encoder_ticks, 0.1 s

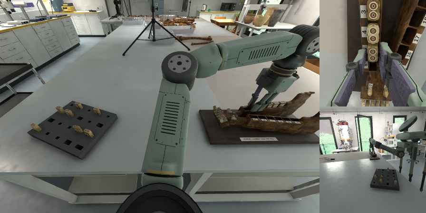R joints 4 115 84 79 67 99 -3, 606 -409 115, 1 0 -100, -99 -12 -1, 23. Torso joints 617. Base. Head -1 43. Camera 239 -1 451, 73 -1 -68, -1 -100 0
2095,3352,3009,2945,2809,3180,2013,23,617,0,0,2048,2042,2537

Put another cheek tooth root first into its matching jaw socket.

2096,3353,3009,2944,2809,3181,2014,26,617,0,0,2048,2042,2537
